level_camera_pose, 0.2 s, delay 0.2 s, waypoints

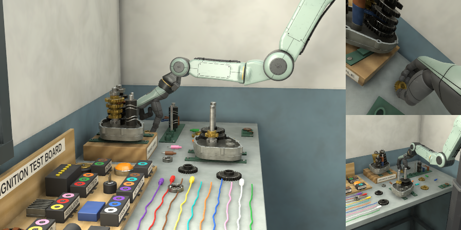R -95 423 1741, 0 100 0, -100 0 9, 26, tips 20 36 147, 30 78 149, 8 84 149, -14 50 70. Base. Camera 457, 0 21 98, 100 0 0
R476606685500600500400500509026t500500500i500500500m500500500r500500500 B500500500

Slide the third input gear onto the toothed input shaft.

R491585667500600500400500509011t504538482i498483493m499480491r500501498
